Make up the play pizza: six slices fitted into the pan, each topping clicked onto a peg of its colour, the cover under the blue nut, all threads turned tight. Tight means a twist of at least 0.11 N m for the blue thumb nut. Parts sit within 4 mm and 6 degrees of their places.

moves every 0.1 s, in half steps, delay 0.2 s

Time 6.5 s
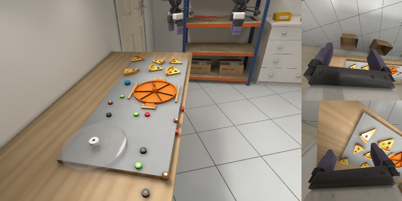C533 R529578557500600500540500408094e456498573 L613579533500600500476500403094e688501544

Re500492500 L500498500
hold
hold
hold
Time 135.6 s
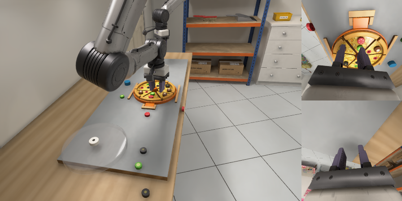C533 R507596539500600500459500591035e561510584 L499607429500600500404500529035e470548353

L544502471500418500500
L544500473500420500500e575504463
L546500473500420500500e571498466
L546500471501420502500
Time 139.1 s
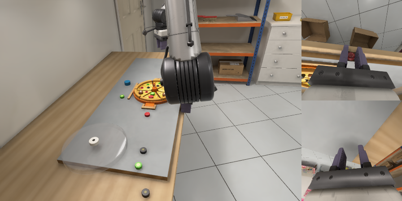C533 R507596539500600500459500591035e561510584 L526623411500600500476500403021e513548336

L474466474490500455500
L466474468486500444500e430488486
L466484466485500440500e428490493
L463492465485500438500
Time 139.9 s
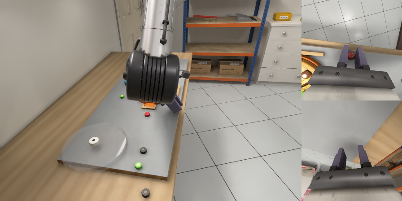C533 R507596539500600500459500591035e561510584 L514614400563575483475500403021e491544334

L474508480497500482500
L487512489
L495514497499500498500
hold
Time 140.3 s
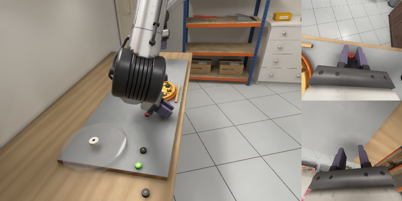C533 R507596539500600500459500591035e561510584 L507614394579559480476500403021e487545335

hold
hold
L502500499500500500513
hold
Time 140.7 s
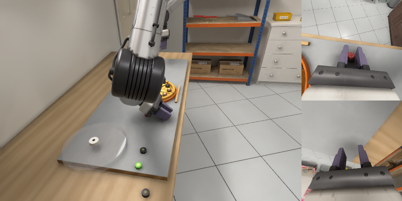C533 R507596539500600500459500591035e561510584 L507616394579558480476500403021e487545336

hold
hold
hold
hold
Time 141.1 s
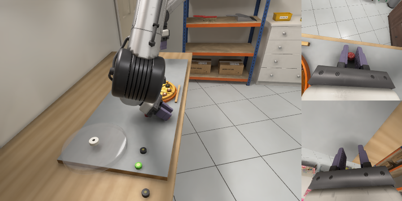C533 R507596539500600500459500591035e561510584 L507616394579558480476500403029e487545336

hold
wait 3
L498498499502506506500
L498494499504516513500
L495492497507532525500
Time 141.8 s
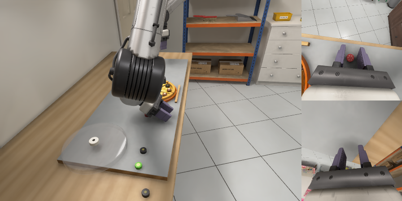C533 R507596539500600500459500591035e561510584 L507616394578560479474500403034e487545336

L493494496514546534500
L491496496519554538500
L491494498525556539500
L492494500531556537500
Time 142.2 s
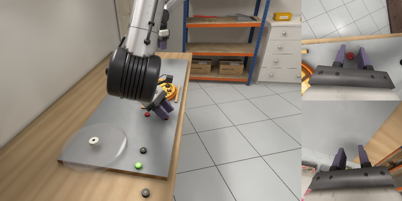C533 R507596539500600500459500591035e561510584 L506614393553577466446500416034e485544335

L492494502534558534500
L493494504535558530500
L494494508538556525500
L495500512541554520500
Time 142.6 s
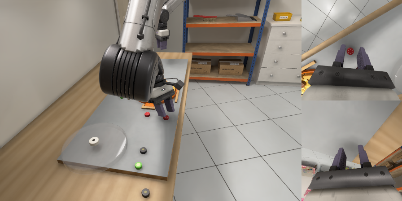C533 R507596539500600500459500591035e561510584 L504613394518595473416500446034e483540331

L497506513540552516500
L500510508530538510500e491480482
L501510504518522505500
L499506502509510502500
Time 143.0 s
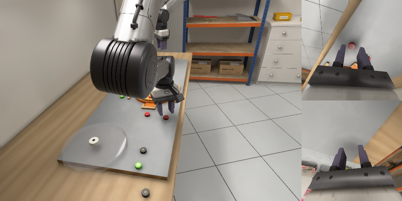C533 R507596538500600500459500591035e561510584 L504614396501600496402500480034e482535326

hold
hold
hold
hold
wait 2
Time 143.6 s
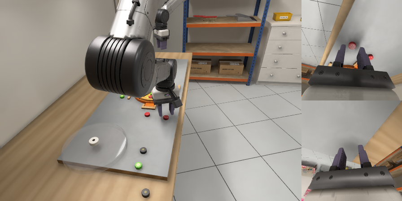C533 R507596539500600500459500591035e561510584 L503615396500600500401500484034e482534325

L500510500
L500520500
L499524502
L499522502
L500514500
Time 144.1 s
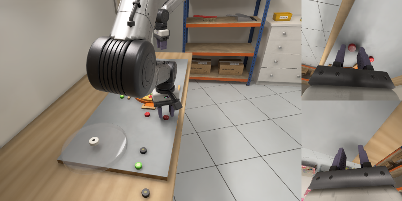C533 R507596539500600500459500591035e561510584 L503618397500600500401500484034e482536326

hold
hold
L500500500500500500478
hold
hold
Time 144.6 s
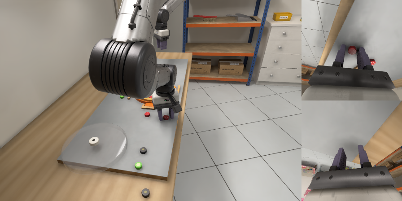C533 R507596539500600500459500591035e561510584 L503620397500600500401500484034e482536327

hold
hold
hold
hold
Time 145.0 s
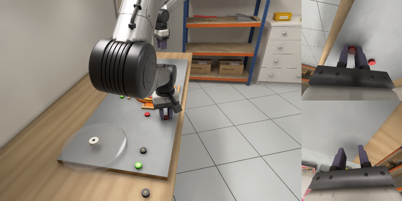C533 R507596539500600500459500591035e561510584 L503620397500600500401500484021e482536327

hold
L498482501
L494464510500508500500
L482454540500532500500
L471456575500556500500
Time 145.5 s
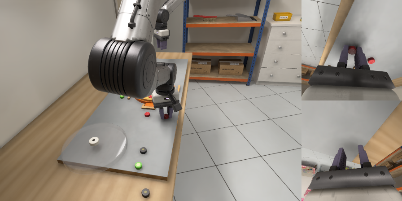C533 R507596538500600500459500591035e561510584 L503616397500600500401500486021e482535326

L462472596500572500500e431532579
L459490599500582500500
L459498599500586500500
L461500598500584500500
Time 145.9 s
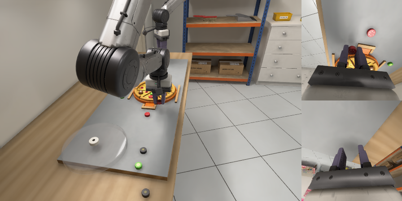C533 R507596539500600500459500591035e561510584 L496610415500600500407500536021e469541342

L458502601500578500500
L457504599500568500500
L468506578500542500500
L482510547500516500500
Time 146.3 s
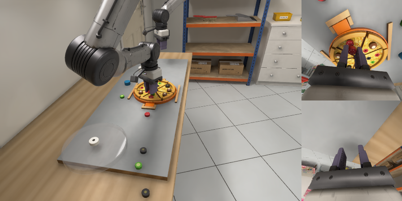C533 R507596539500600500459500591035e561510584 L488610434500600500437500578021e458543359

L495508518
L499504504500500500500
hold
L500500500
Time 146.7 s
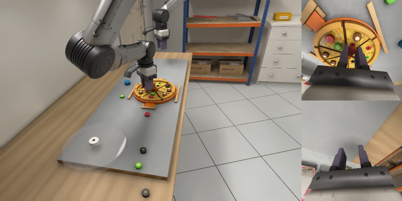C533 R507596539500600500459500591035e561510584 L485612443500600500448500585021e453544371

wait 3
L500506500
L500512500
L500514500
L500514500
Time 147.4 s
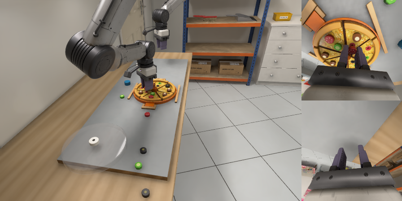C533 R507596539500600500459500591035e561510584 L485613443500600500448500585021e453544372

L500514500
L500514500
L500514500
L500512500
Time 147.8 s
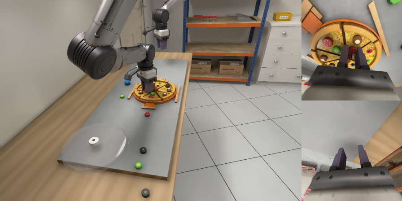C533 R507596539500600500459500591035e561510584 L485616443500600500448500585021e454545372

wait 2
L500506500
L500502500500500500510
L500500500500500500505
hold
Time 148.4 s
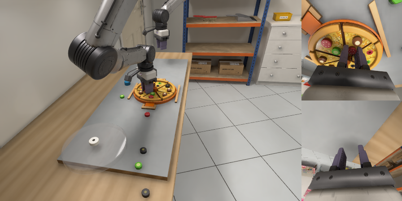C533 R507596539500600500459500591035e561510584 L485616443500600500448500585021e454545372

hold
hold
hold
hold
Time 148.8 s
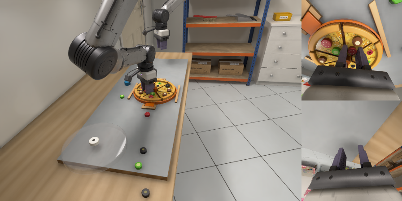C533 R507596539500600500459500591035e561510584 L485616443500600500448500585026e454545372

hold
L500484500
L494470500500504500508
L463468496500518500500e461468494
L428472489500536500500e440450492
L398482485500556500500e429434493
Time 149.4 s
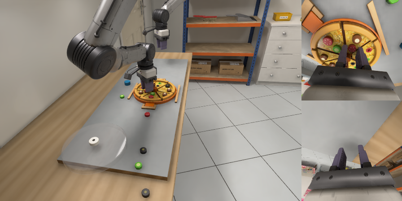C533 R507596539500600500459500591035e561510584 L485613443500600500449500586026e453544372

L388494486500570500500
L390506485500568500500
L403514488500556500500
L439522490500534500500
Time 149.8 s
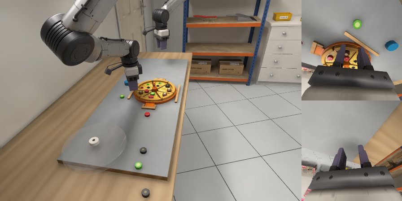C533 R507596539500600500459500591035e561510584 L462610441500600500491500600034e437528371

L474526497500514500500
L498520499
hold
hold
